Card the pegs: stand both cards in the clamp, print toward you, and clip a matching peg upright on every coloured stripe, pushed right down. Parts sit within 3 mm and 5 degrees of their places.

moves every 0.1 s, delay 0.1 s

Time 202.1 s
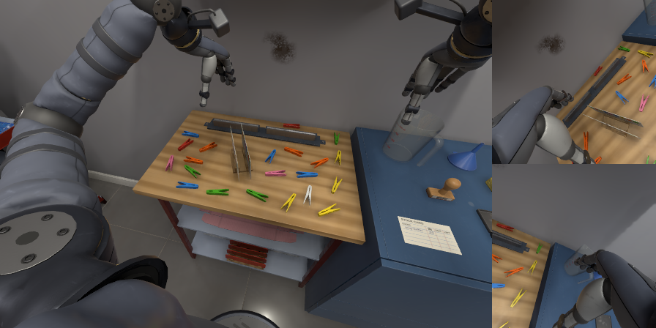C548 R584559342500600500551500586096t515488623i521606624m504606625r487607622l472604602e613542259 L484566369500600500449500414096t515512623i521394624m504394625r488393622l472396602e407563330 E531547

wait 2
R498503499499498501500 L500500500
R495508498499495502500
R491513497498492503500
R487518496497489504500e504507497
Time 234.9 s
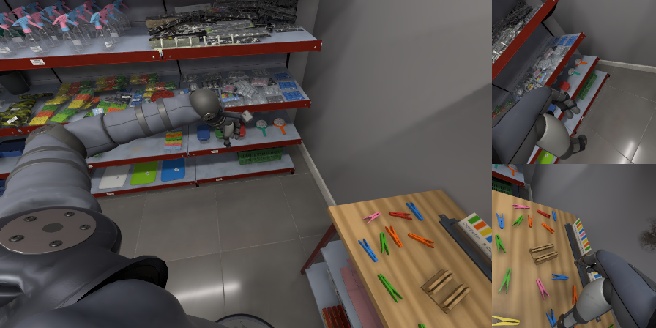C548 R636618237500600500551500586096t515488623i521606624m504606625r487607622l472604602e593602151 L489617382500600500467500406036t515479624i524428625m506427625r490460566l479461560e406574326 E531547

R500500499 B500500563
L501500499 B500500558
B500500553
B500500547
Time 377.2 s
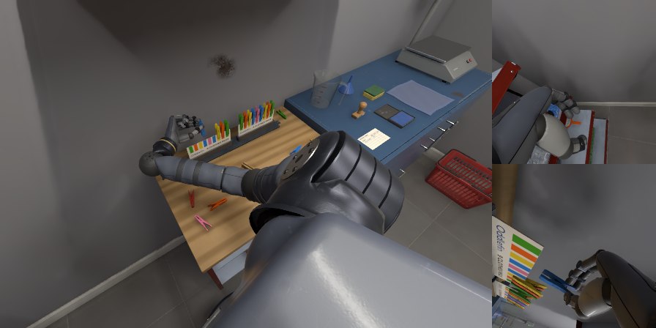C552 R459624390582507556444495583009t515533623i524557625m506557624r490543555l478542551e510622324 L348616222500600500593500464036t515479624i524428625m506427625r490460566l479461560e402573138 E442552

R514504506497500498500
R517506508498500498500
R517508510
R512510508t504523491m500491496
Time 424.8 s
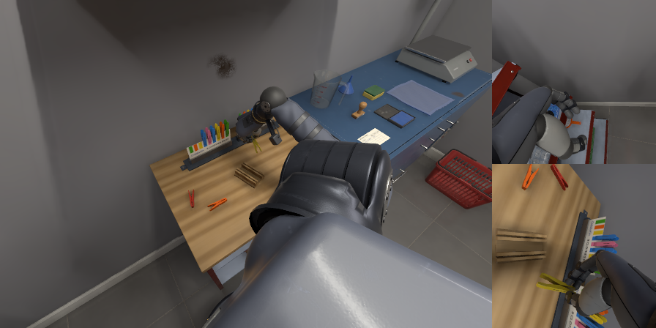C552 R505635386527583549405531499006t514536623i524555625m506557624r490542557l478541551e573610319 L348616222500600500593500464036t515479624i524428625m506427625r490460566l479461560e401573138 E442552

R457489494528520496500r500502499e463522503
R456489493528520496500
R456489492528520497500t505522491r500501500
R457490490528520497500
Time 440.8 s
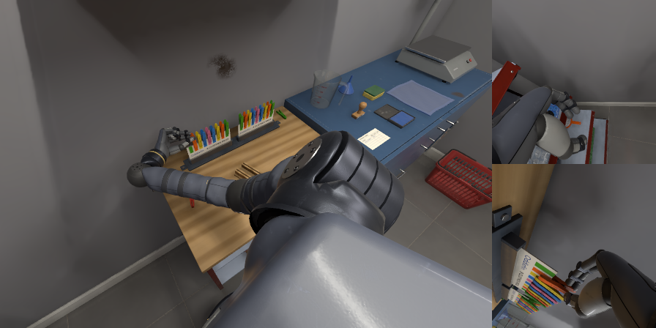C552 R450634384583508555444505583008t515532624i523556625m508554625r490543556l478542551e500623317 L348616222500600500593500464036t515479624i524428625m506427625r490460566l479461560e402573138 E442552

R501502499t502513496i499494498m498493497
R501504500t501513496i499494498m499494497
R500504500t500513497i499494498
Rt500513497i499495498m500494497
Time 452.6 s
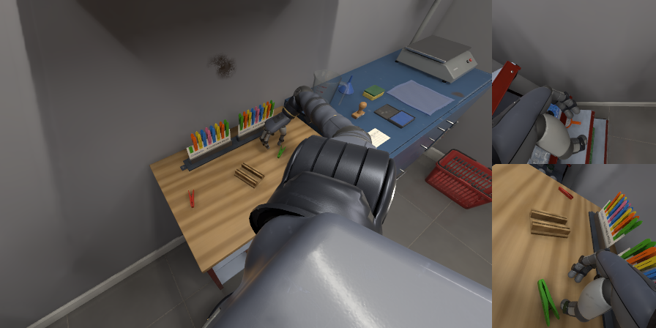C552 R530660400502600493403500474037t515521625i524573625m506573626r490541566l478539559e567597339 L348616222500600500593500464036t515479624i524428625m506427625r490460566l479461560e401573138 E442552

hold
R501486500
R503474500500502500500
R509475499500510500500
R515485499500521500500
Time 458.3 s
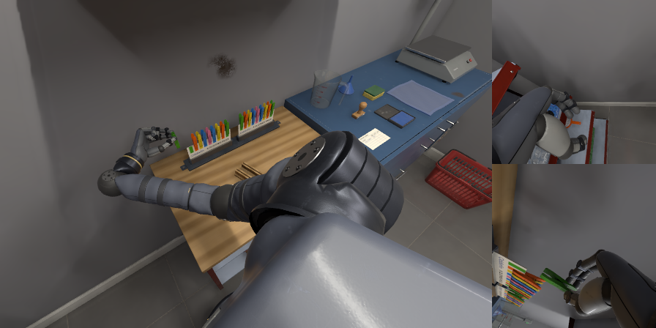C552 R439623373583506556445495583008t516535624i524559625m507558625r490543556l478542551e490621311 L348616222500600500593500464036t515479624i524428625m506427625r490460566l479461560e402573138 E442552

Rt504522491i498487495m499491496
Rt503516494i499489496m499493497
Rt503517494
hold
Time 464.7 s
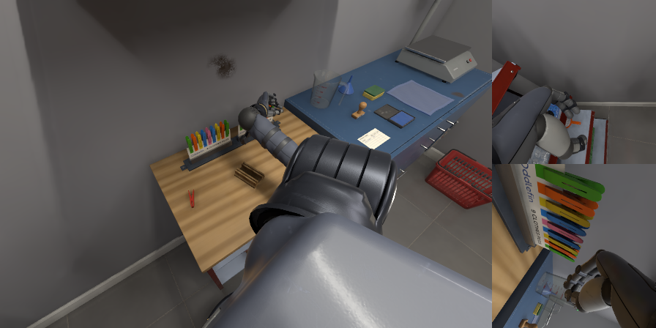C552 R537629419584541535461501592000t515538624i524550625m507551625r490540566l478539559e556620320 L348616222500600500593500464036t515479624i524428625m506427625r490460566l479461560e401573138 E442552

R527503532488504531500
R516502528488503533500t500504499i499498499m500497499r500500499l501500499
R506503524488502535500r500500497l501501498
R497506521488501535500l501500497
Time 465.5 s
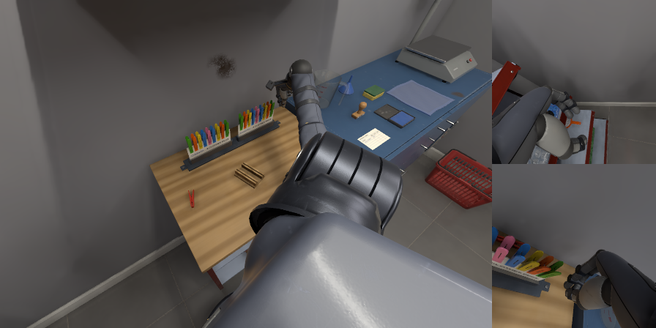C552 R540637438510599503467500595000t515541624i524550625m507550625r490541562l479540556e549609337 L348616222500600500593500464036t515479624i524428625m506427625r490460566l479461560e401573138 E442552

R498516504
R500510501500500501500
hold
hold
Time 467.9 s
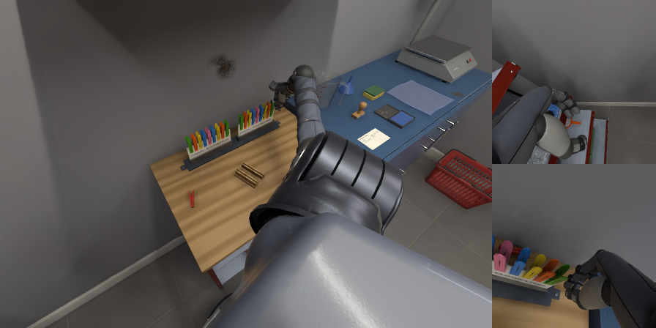C552 R538643440500600500467500595000t515541624i524550625m507550625r490541561l479540555e547608340 L348616222500600500593500464036t515479624i524428625m506427625r490460566l479461560e401573138 E442552

R498516499
R498510499
R497505498
R497501497
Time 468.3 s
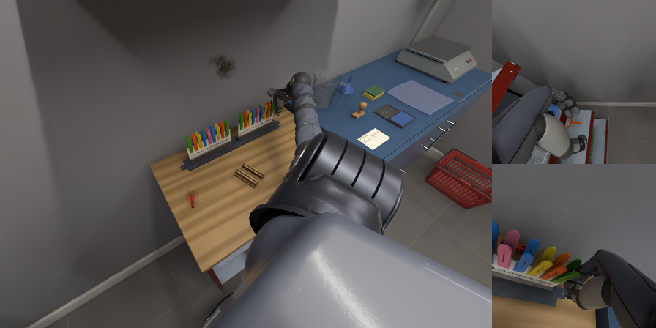C552 R537649439500600500467500595000t515541624i524550625m507550625r490541561l479540555e546609339 L348616222500600500593500464036t515479624i524428625m506427625r490460566l479461560e401573138 E442552

R497499497
R497500497
R497501498
Ri499496499m499497499
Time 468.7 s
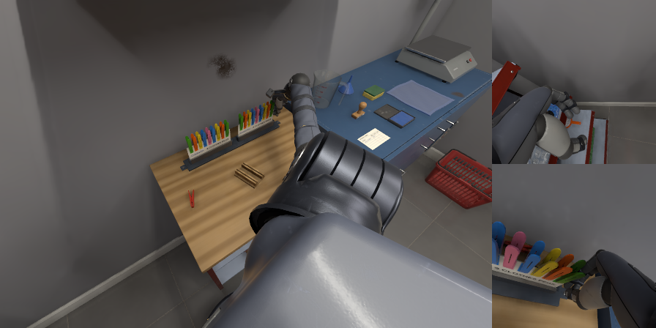C552 R536649438500600500468500595000t515541624i524550625m507550625r490541561l479540555e546610338 L348616222500600500593500464036t515479624i524428625m506427625r490460566l479461560e401573138 E442552

R501500500
R504499502
R505495503
R504489503t501503499i500500499m500500499
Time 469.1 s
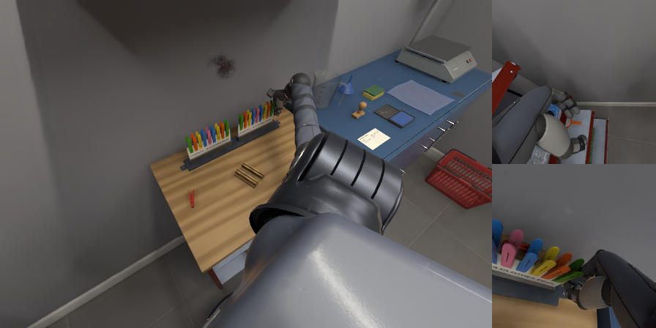C552 R537649439500600500467500595000t515540625i523549625m506549625r490541561l479540555e546610338 L348616222500600500593500464036t515479624i524428625m506427625r490460566l479461560e402573138 E442552

R503482502r500500501l500499501
R502475502t501504499m500499499
R502470501t500504499i499498500
R502471501r500500499l501500499
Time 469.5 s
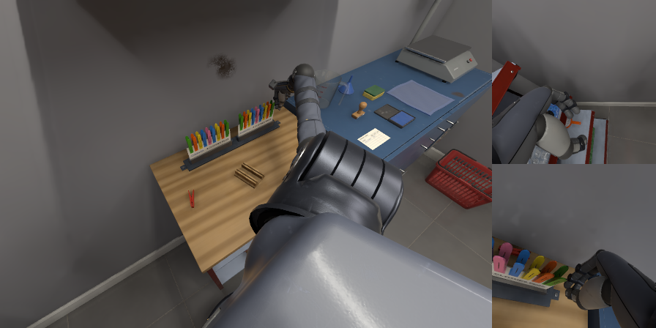C552 R538640440500600500467500595000t515541624i524551625m506550625r490541562l478540556e547607340 L348616222500600500593500464036t515479624i524428625m506427625r490460566l479461560e401573138 E442552

R501481501
hold
Rt501503499i500498499
Rr500500501l500500501
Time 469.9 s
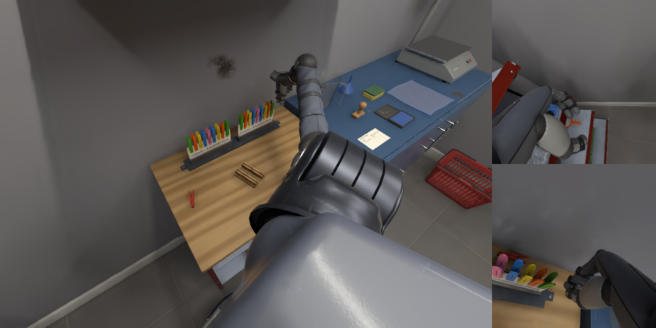C552 R539634440500600500467500595000t515541624i523550626m506550625r490541561l479540555e548605342 L348616222500600500593500464036t515479624i524428625m506427625r490460566l479461560e401573138 E442552

hold
Rt500504498
R500501500r500500499l500500499
R500510499t500504499
R499520499r500501499
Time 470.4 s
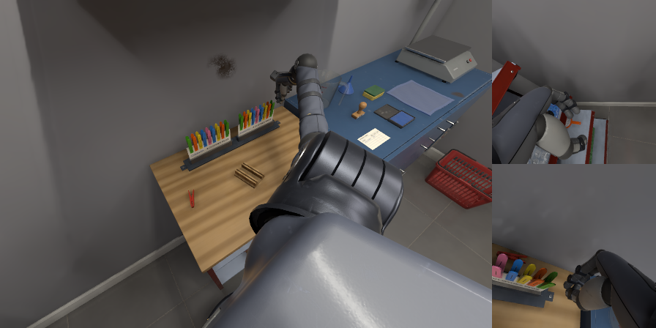C552 R539634440500600500467500595000t515541624i524550625m506550625r490541562l479540556e548605342 L348616222500600500593500464036t515479624i524428625m506427625r490460566l479461560e401573138 E442552

R499522499
R499517499
R500509500
hold
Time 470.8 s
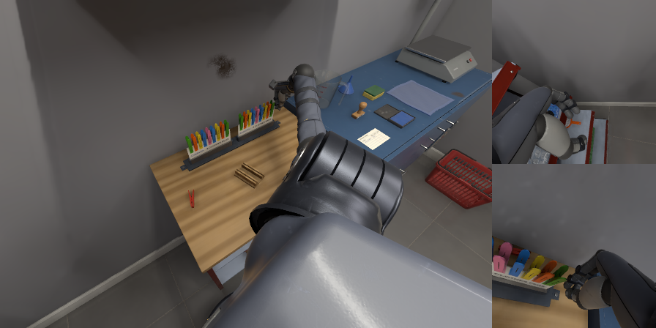C552 R538642440500600500467500595000t515541624i524550625m506550625r490541561l478540555e547607340 L348616222500600500593500464036t515479624i524428625m506427625r490460566l479461560e401573138 E442552

hold
hold
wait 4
R499507499
R498515498
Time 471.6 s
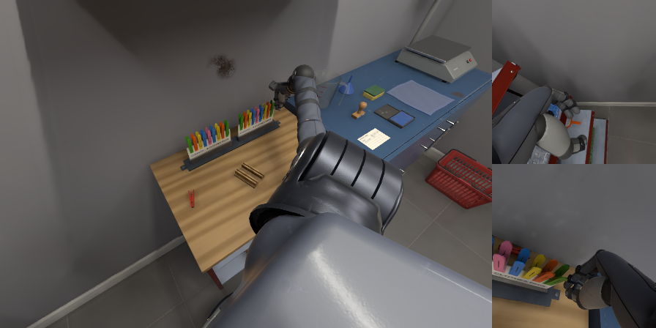C552 R538643440500600500467500595000t515541624i524550625m506550625r490541561l479540555e547607340 L348616222500600500593500464036t515479624i524428625m506427625r490460566l479461560e401573138 E442552

R498516497
R498511498
R498505498
R497501497
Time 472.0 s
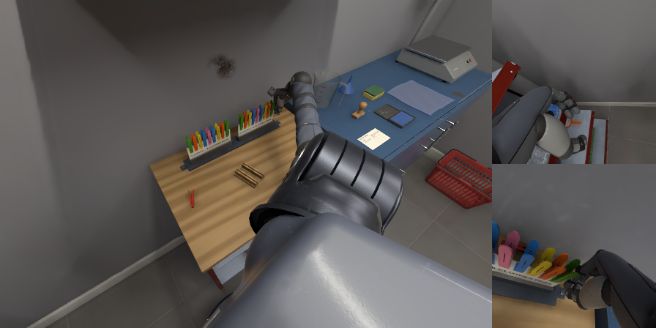C552 R537648439500600500467500595000t515541624i524550625m506550625r490541561l479540555e546609339 L348616222500600500593500464036t515479624i524428625m506427625r490460566l479461560e401573138 E442552

R497500497
R496500498
R496500498i499496499m500496499
hold
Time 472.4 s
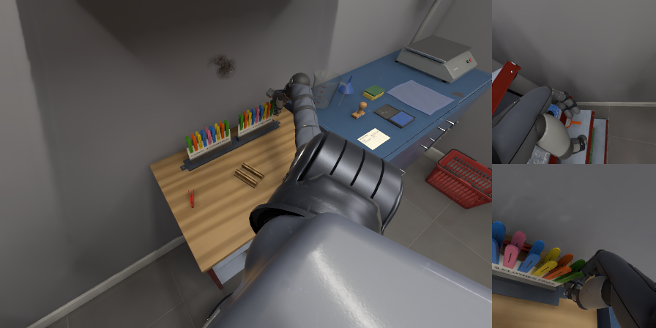C552 R536649438500600500468500595000t515541624i524550625m506550625r490541561l479540555e546610338 L348616222500600500593500464036t515479624i524428625m506427625r490460566l479461560e401573138 E442552

R501500500
R504499502t500502499i500499499m500500499
R505494503r500499501l500500501
R504489503i500501500r500499502l500500502
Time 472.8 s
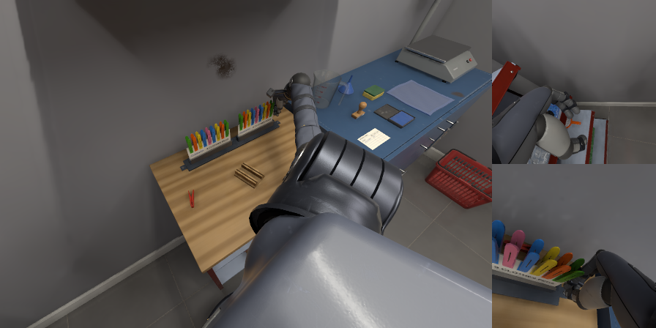C552 R537649439500600500468500595000t515540625i524548625m506549625r490541561l479540555e546610338 L348616222500600500593500464036t515479624i524428625m506427625r490460566l479461560e402573138 E442552

R503482502t501505499i500501500
R502475502m500499500
R502471501i500501500r500500499l501500500
R502471500t501504499r500500499
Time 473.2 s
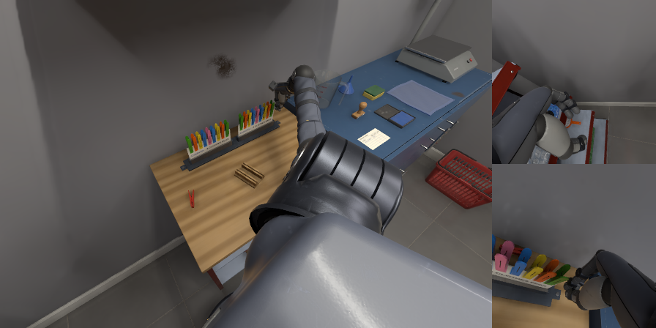C552 R538641440500600500467500595000t514540625i523548625m507550625r490541563l478540557e547607340 L348616222500600500593500464036t515479624i524428625m506427625r490460566l479461560e401573138 E442552

R501481500t501503499r499500500
Ri500501500r500500501l500500501
hold
Rt501504499r500500501
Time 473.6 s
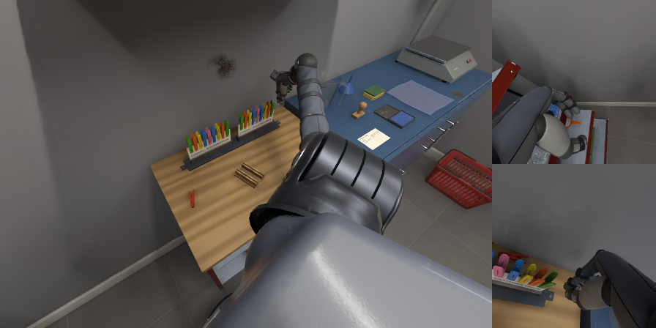C552 R538633440500600500467500595000t514540625i523547625m507550625r490540563l479540557e549605342 L348616222500600500593500464036t515479624i524428625m506427625r490460566l479461560e401573138 E442552

hold
Ri501502500
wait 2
Rt500503498
Rt500503499
hold
Rt501505499m500498499r500500499l500500499
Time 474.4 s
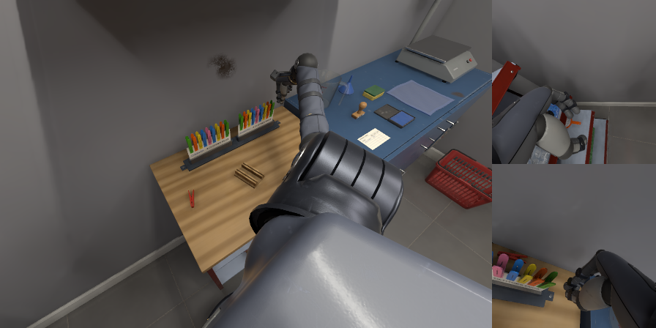C552 R539633440500600500467500595000t514540625i523547625m507550625r490540563l478540557e549605341 L348616222500600500593500464036t515479624i524428625m506427625r490460566l479461560e401573138 E442552

Rm500499499
Rt501504498
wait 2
R514489499t501505499i501504501
R530477497t501500500i501507502m500504501
R542467495t500488501i503519503m500515501r500500502l501500501
R546465494t500478500i501524501m500523501l500500502
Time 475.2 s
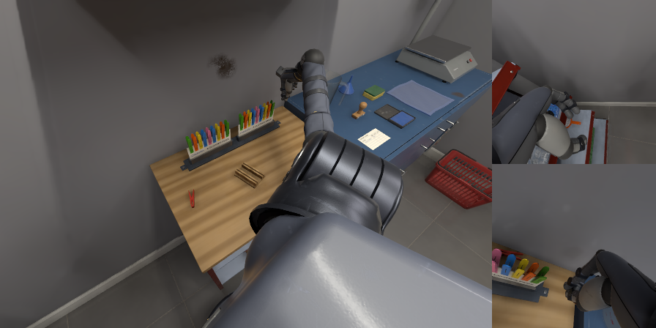C552 R545628439500600500467500595000t515540624i524549625m507551625r490540562l478540557e552603342 L348616222500600500593500464036t515479624i524428625m506427625r490460566l479461560e402573138 E442552

R537471496t500478500i501524500m500520500r500500502
R524482497t500487500i499515498m499514500r500500502l500500502
R511491499i499508498
R503497500
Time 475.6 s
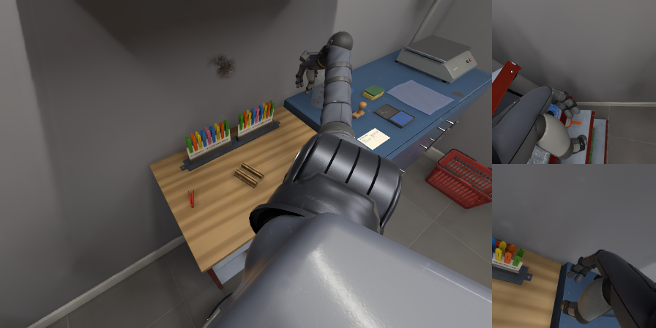C552 R560616437500600500467500595041t515518624i525574627m507574626r490540565l478539559e559597343 L348616222500600500593500464036t515479624i524428625m506427625r490460566l479461560e401573138 E442552

hold
hold
hold
hold
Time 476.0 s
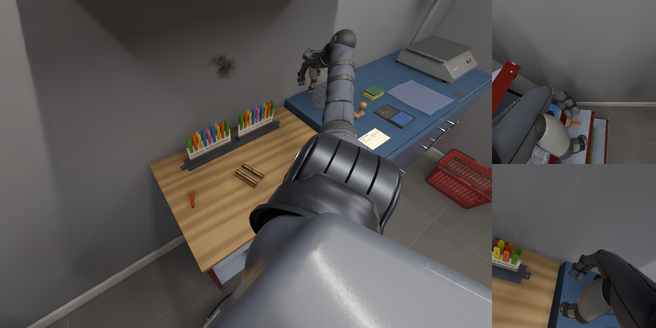C552 R561616437500600500467500595045t515517625i524577625m506577626r490540566l478539560e559596343 L348616222500600500593500464036t515479624i524428625m506427625r490460566l479461560e401573138 E442552

hold
hold
hold
hold
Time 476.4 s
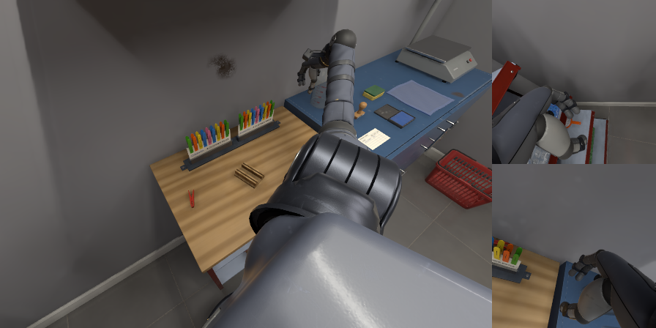C552 R561616437500600500467500595045t515517625i524577625m506577626r490540566l478539560e559596343 L348616222500600500593500464036t515479624i524428625m506427625r490460566l479461560e401573138 E442552

hold
hold
hold
hold
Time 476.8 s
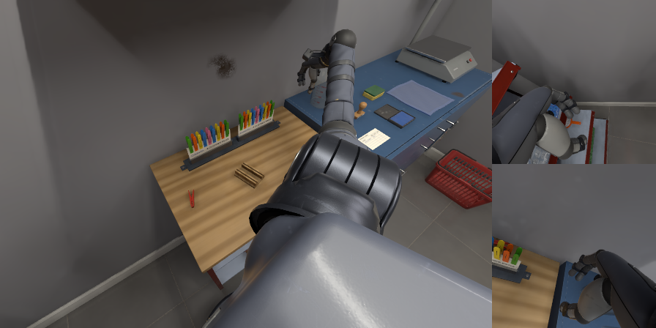C552 R561616437500600500467500595045t515517625i524577625m506577626r490540566l478539560e559596343 L348616222500600500593500464036t515479624i524428625m506427625r490460566l479461560e401573138 E442552

done
